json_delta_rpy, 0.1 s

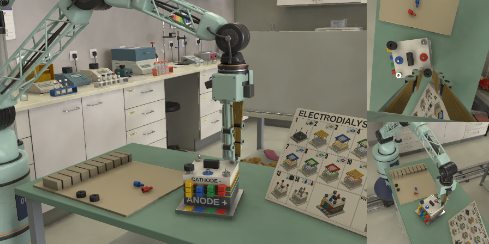R 952 -198 999, 0 0 -100, 39 92 0, 35. Base. Camera 1005 -1465 1397, -15 96 -23, 99 15 -3

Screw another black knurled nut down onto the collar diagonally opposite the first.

{"arm": {"position": {"x": 0.0, "y": 0.2, "z": -0.7}, "rotation": {"roll": 0.0, "pitch": 0.0, "yaw": -2.1}, "grip": 0.14}}
